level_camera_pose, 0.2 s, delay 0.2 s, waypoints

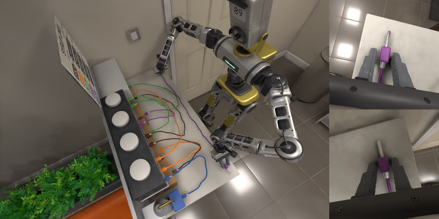R -158 954 961, -21 87 45, 90 0 43, 27. L 236 954 187, 26 82 -51, -89 0 -45, 27. Base. Camera 1821, -10 85 52, 99 12 0
R461739490479587545590500543027 L559738297526582449411500455027 B500500500

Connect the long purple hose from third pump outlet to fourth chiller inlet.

R461738490479587545590500543000 L559738297526582449411500455000
